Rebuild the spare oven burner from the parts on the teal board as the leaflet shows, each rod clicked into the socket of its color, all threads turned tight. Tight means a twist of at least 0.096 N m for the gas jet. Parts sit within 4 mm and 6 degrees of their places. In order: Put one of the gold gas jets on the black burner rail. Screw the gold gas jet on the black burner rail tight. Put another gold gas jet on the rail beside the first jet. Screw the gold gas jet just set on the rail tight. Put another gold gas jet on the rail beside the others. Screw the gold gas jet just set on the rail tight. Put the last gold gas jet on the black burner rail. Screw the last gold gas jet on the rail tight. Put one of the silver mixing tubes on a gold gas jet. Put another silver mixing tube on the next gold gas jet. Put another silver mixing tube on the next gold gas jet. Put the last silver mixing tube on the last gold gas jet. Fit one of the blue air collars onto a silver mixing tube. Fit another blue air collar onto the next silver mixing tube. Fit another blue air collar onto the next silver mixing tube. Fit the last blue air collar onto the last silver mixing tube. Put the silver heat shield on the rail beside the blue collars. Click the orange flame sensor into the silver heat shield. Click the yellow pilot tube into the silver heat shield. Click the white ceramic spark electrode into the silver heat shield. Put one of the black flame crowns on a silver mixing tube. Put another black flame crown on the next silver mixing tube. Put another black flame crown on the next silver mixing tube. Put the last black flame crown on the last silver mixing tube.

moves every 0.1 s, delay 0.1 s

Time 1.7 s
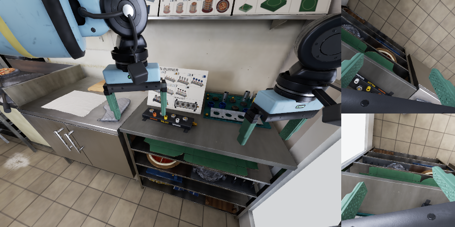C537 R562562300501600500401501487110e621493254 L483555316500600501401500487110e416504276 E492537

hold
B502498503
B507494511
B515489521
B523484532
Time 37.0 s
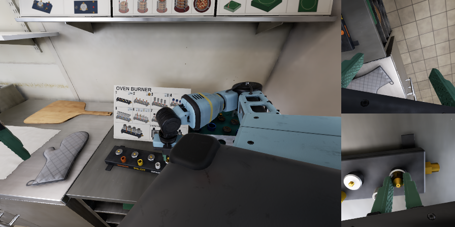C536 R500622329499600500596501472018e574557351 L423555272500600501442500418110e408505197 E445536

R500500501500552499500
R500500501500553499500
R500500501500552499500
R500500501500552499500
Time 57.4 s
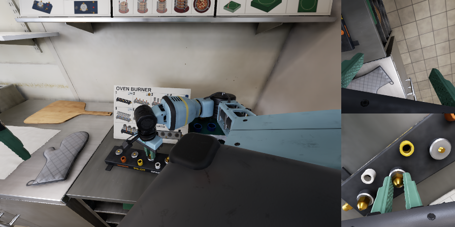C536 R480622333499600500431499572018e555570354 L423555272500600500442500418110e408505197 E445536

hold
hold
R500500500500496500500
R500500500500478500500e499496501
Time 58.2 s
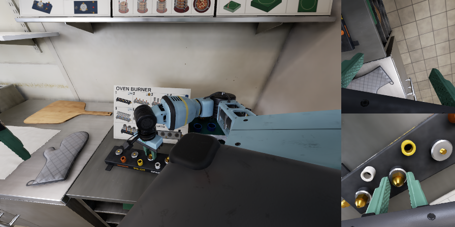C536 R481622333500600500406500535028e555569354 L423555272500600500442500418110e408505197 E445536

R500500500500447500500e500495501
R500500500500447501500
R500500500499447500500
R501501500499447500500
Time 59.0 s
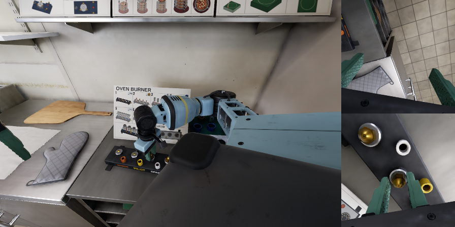C536 R481622333500600500469500405028e555566355 L423555272500600501442500418110e407505197 E445536

R500501500500447500500
R500500500500446500500
R500499500500447500500
R500500500499447500500
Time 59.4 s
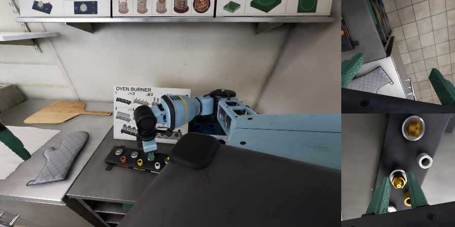C536 R481622333500600501547501412028e554566355 L423555273500600500442500418110e407505197 E445536

R500500500499447500500e500495501
R500500500500447501500
R500500500500447501500
R500500500500447500500
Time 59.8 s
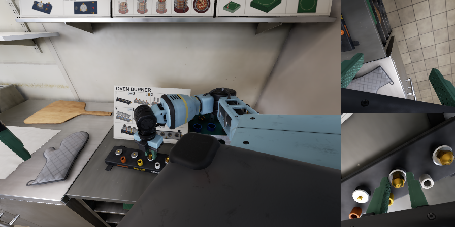C536 R481622333499600500596501473028e555565355 L423555273500600500442500418110e407505197 E445536

R500500500500447500500
R500500500500447500500
R500500500500447500500e501495502
R500500500500447501500
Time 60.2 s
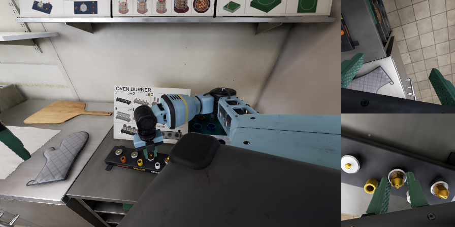C536 R481622333500600500586500551028e554564355 L423555272500600500442500418110e407505197 E445536

R500500501500451501500
R500499501500470500500
R500500500500490500500
R500500500500498500500
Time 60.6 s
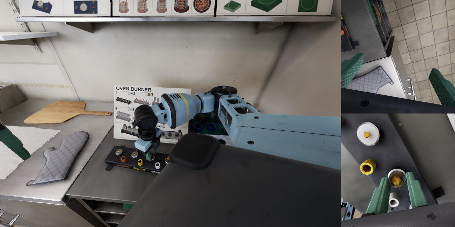C536 R481621333499600501545500589028e555563355 L423555272500600501442500418110e408505197 E445536

R500500500500500500472
hold
hold
hold
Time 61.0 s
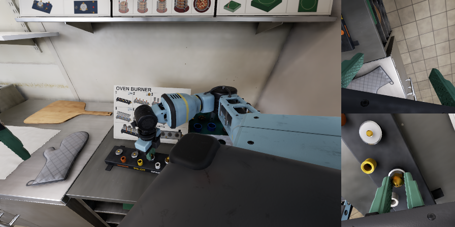C536 R481621333499600500545500590019e555563355 L423555272500600501442500418110e408505197 E445536

hold
hold
R501500501500522499500
R500500501500545499500
R500500501500553499500
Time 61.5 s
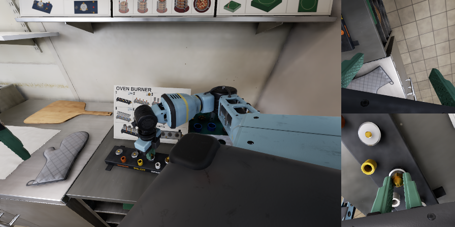C536 R481621333499600500563500577018e555564355 L423555272500600501442500418110e408505197 E445536

R500500501500554500500e500499500
R500500501500554500500
R500500501500554499500
R500500501500554499500
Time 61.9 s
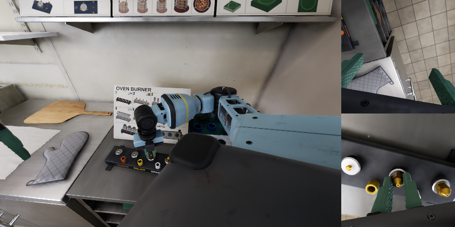C536 R481621333499600500600501508018e555564355 L423555272500600501442500418110e408505197 E445536

R500500501501554499500
R500500501501553499500
R500500501500553499500e499500500
R500500501500553499500
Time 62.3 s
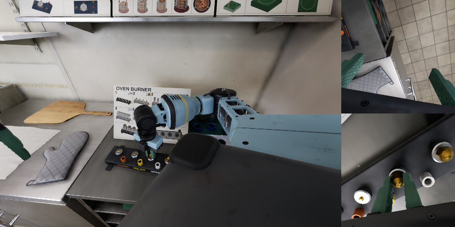C536 R480621333499600500575501434018e555565355 L423555272500600501442500418110e408505197 E445536

R500501502500553499500
R500501502500553499500
R500501502501553499500
R500501502501554499500e499500500
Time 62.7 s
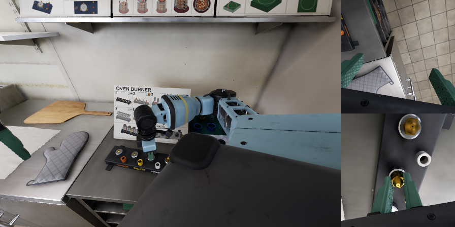C536 R480622333500600500504500400018e554567355 L423555272500600501442500418110e408505197 E445536

R500501502500553500500
R500501502500553500500
R500501502501553499500
R500501502501553499500
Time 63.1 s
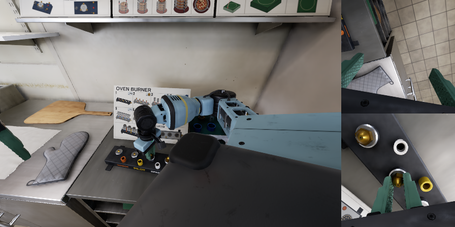C536 R480622333500600500431500428018e554568355 L423555272500600501442500418110e407505197 E445536

R500501502500554499500
R500501502501554500500e501500500
R500501502501553499500
R501501502500553499500
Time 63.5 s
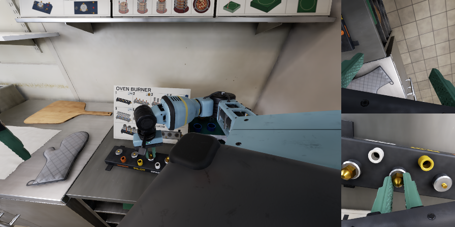C536 R480622333500600500400500501018e555569354 L423555272500600501442500418110e407505197 E445536

R501501502501553500500
R501501502501553499500
R501501502501550499510e500500500
R501501502501531499500
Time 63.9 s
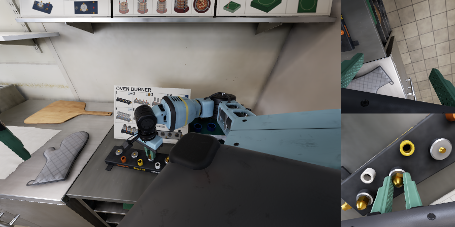C536 R480622333499600500430500572018e555570354 L423555272500600501442500418110e408505197 E445536

R500500501500511500500
hold
R500500499500496500500
R500500500500477500500
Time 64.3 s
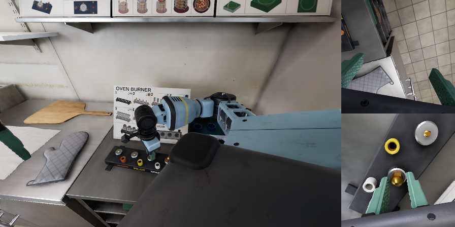C536 R480622333499600500444500583028e555570354 L423555272500600500442500418110e407505197 E445536

R500500500500457500500
R500500500500448500500
R500500500500447500500
R499500500500447500500
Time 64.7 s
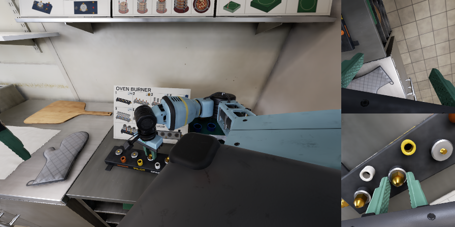C536 R480622333500600500406500534028e555569354 L423555272500600500442500418110e407505197 E445536

R499500500500447500500e499495502
R500500500500447500500
R500500500500447500500
R500500500499447500500
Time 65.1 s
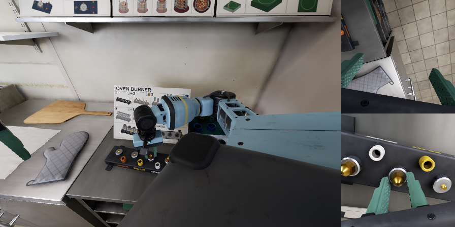C536 R480622333500600501410500456028e554568354 L423555272500600500442500418110e408505197 E445536

R500500500499447500500
R500500500500447500500
R500500500500447500500e500495501
R500500499500447500500
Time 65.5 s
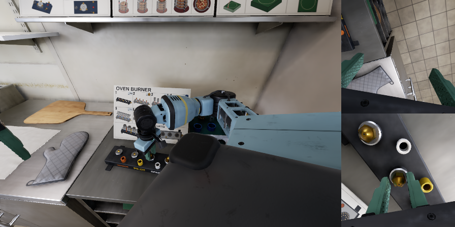C536 R480622333500600501469501405028e554567355 L423555272500600500442500418110e408505197 E445536

R500500500500447501500
R500501500499447500500
R500500500500447500500
R500499500500447500500
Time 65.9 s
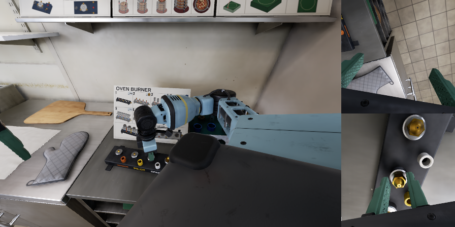C536 R480622333500600500547500412028e554566355 L423555272500600500442500418110e407505197 E445536

R500500500500447500500e500495501
R500500500500447500500
R500500500500447501500
R500500500499447500500
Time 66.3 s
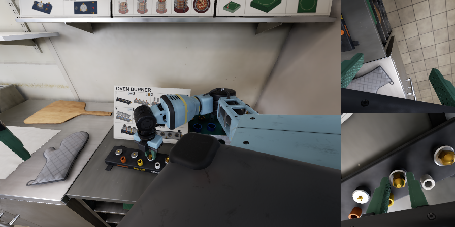C536 R480622333500600501596500473028e554565355 L423555272500600501442500418110e407505197 E445536

R500500500500447500500
R500500500500447501500
R500500500500447501500e501495501
R500500500500447500500
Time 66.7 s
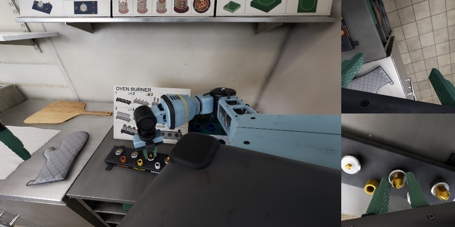C536 R480622333499600500586500551028e554564355 L423555272500600500442500418110e407505197 E445536

R500500501500451500500
R500500501500470500500
R500500500500489500500
hold
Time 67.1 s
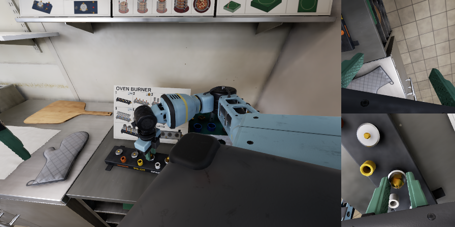C536 R480622333500600500544500590028e554563355 L423555272500600500442500418110e408505197 E445536

R500500500500500500472
hold
hold
R501500501500501500500
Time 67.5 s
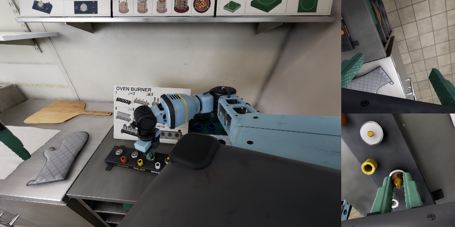C536 R480622333499600500544500590018e554563355 L423555272500600501442500418110e408505197 E445536

hold
hold
R501500502500522500500
R501500502500543500500
R501500502500551499500
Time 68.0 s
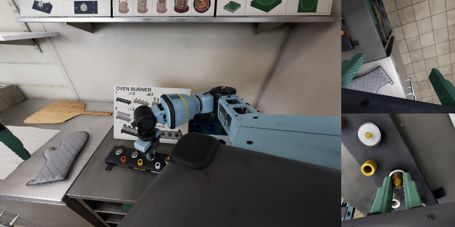C536 R480622333499600500563501578018e555564355 L423555272500600501442500418110e408505197 E445536

R501500502500552499500e500499500
R501500502501552499500
R501500502501553499500
R501500502500552500500
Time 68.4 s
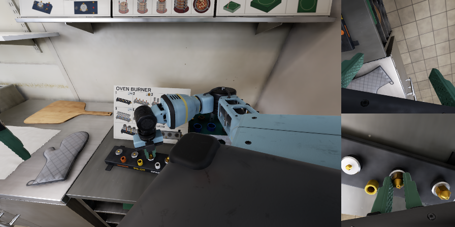C536 R480622333499600500599501512018e554565355 L423555272500600501442500418110e407505197 E445536

R501500502501552499500
R501500502501553499500
R501500502500552500500e501499500
R501500502500552499500
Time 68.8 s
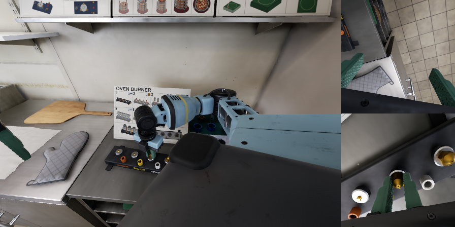C536 R480622333499600500579501439018e555566355 L423555272500600501442500418110e407505197 E445536

R501500502501553499500
R501500502501553499500
R501500502500552499500
R501500502500552499500e500500500
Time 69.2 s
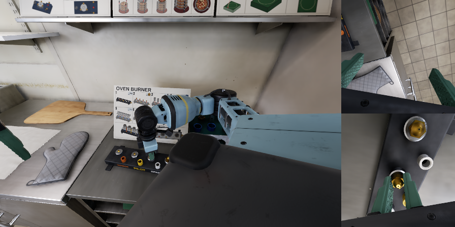C536 R481622333499600500514500401018e555567355 L423555272500600501442500418110e408505197 E445536

R501500502500552499500
R501500502500553499500
R501500502500552499500
R501500502500553499500
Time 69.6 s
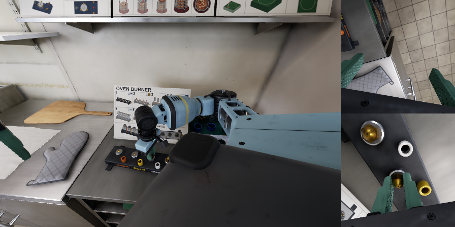C536 R481622333499600500441500419018e555568355 L423555272500600501442500418110e408505197 E445536

R501500502500553499500e500500500
R501500502500552499500
R501500502500550499500
R501500502500539499500
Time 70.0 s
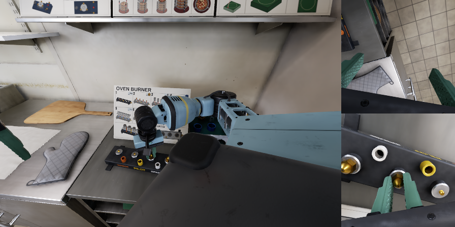C536 R481622333499600500401499484018e555568354 L423555272500600501442500418110e408505197 E445536

R501500502501527499500
R502500502501521499500
R502500502500519499500
R502500502500519499500
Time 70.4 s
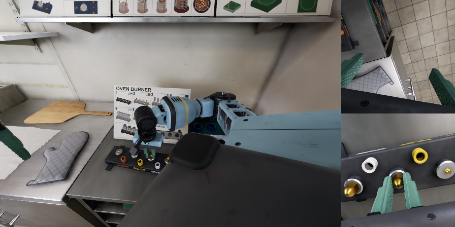C536 R480622332499600500403499523018e555569354 L423555272500600500442500418110e408505197 E445536

R502500502500519499500
R502500502501514499500
R502500502501510499500
R502500502500508499500
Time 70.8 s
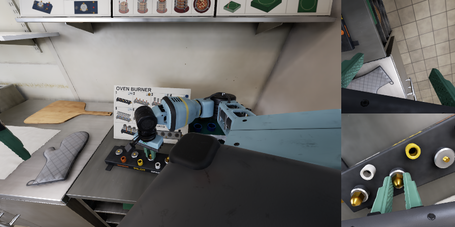C536 R480622332499600500410499544018e555570354 L423555272500600501442500418110e408505197 E445536

R502500502500508499500
R502500502500507499500e499497501
R502500502500507499500
R502500502500508499500
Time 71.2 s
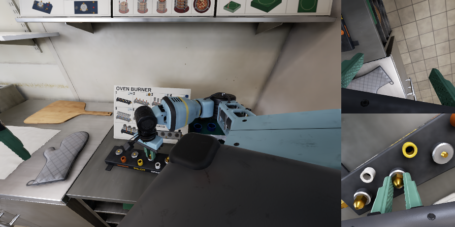C536 R480622332499600500415499552018e555569354 L423555272500600500442500418110e408505197 E445536

R500500500500500500500
hold
L500501500
hold
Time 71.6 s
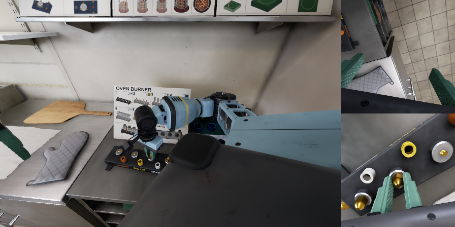C536 R480622332499600500415499553018e555569354 L423555272500600500442500418110e408505197 E445536

hold
R500500500500500500510
hold
hold
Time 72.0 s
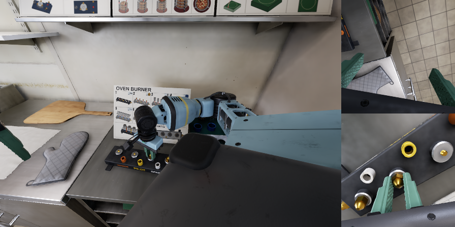C536 R480622332499600500415499553026e555569354 L423555272500600500442500418110e408505197 E445536

hold
hold
R500493500
R501483501
R506475504500497500500
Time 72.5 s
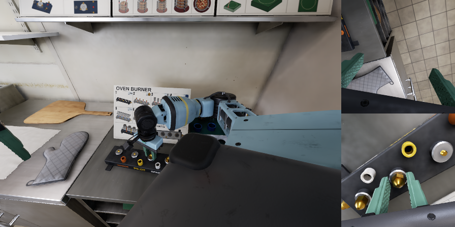C536 R480620332499600500415499553028e555568354 L423555272500600500442500418110e408505197 E445536

R515473508499492500500
R528476515499484501500
R542481522499476501500
R550488526498470500500
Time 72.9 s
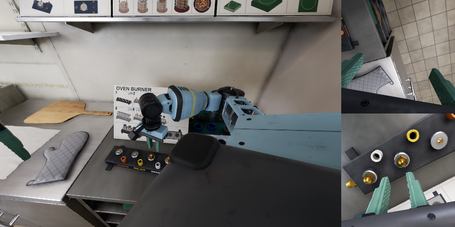C536 R490609337498600499407499537028e569560353 L423555272500600501442500418110e408505197 E445536

R552494527498467500500
R550498528498466500500
R549499528498464500500
R548500528498463500500
